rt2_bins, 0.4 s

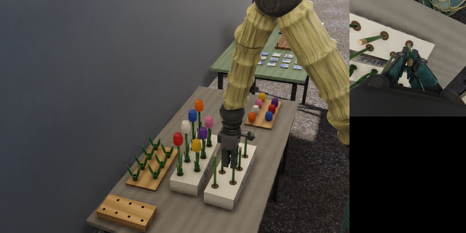R 424 -480 160, 0 0 -100, 41 91 0, 8. Base. Camera 619 574 1043, 1 -85 -53, -100 3 -5

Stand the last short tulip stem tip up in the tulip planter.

0 128 128 120 128 128 128 255 128 128 128
